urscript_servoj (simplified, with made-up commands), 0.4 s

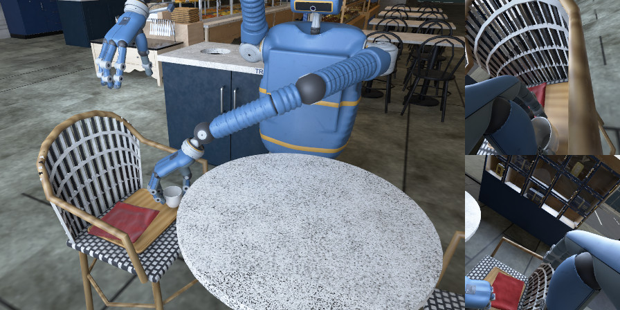R joints 152 -10 -46 101 67 -50 -72, 659 -507 1022, 0 0 -100, 100 0 0, 154, tips 26 -17 196, 37 167 199, 7 168 200, -22 168 194. L joints 86 -21 58 49 93 29 -157, 670 -367 553, 0 0 -100, -58 82 0, 65, tips 27 -27 198, 38 -116 200, 6 -119 200, -22 -112 194. Torso joints 55. Camera 1571 354 1345, -79 -39 -48, -45 90 1
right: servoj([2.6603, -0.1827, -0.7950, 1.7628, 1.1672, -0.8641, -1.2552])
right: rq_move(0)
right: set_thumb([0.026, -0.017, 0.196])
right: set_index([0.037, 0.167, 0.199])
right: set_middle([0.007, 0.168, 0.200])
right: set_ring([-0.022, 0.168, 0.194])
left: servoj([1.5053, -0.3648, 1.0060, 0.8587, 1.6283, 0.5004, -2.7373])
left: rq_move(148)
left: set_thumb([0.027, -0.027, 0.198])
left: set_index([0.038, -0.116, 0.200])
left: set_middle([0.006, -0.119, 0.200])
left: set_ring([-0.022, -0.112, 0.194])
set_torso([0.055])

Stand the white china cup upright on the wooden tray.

left: servoj([1.4835, -0.3699, 0.9987, 0.8388, 1.6227, 0.4927, -2.7452])
left: rq_move(173)
left: set_thumb([0.027, -0.041, 0.196])
left: set_index([0.037, -0.109, 0.199])
left: set_middle([0.008, -0.112, 0.198])
